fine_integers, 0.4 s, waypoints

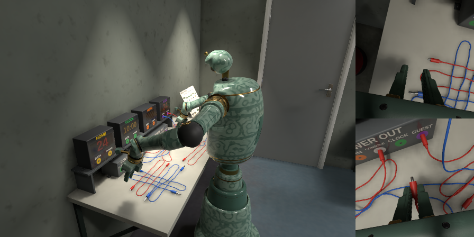R 455 -203 115, 43 -5 -90, -10 -99 1, 11. L 412 509 137, 38 -1 -92, 0 -100 1, 25. Base. Camera -158 1192 753, 38 -86 -34, -92 -39 -2
45513,-20313,11532,30323,-1557,6838,1146,41227,50892,13742,30730,59,6131,2546,0,0,0

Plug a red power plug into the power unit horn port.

51546,-8933,7390,30602,-41,6966,0,41215,50901,13718,30726,55,6129,2546,-1,-6,0
